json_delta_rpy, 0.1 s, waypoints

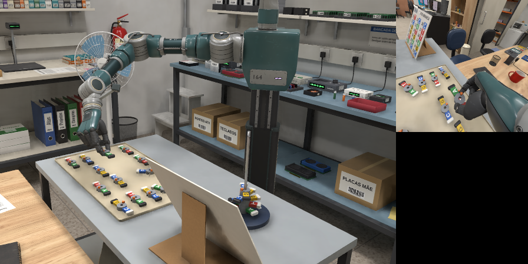R 489 -469 969, 2 41 -91, 100 -4 1, 13, tips 15 27 124, 16 65 125, 6 44 65, -9 41 57, -21 40 52. Base. Camera 1581 106 1457, -92 -22 -33, -24 97 2

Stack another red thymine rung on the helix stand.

{"arm": {"position": {"x": 13.1, "y": 63.7, "z": 31.4}, "rotation": {"roll": 0.2, "pitch": 0.1, "yaw": -0.5}, "grip": 0.00, "thumb": {"thumb_x": 1.2, "thumb_y": 12.5, "thumb_z": -3.1}, "index": {"index_x": 1.3, "index_y": -11.7, "index_z": -3.2}, "middle": {"middle_x": 0.0, "middle_y": 0.5, "middle_z": -1.7}, "ring": {"ring_x": -0.1, "ring_y": -0.3, "ring_z": 0.3}, "little": {"little_x": 0.2, "little_y": 0.5, "little_z": -0.5}}, "base": {"forward": 0.0, "left": -0.1, "turn_left": 0.0}}
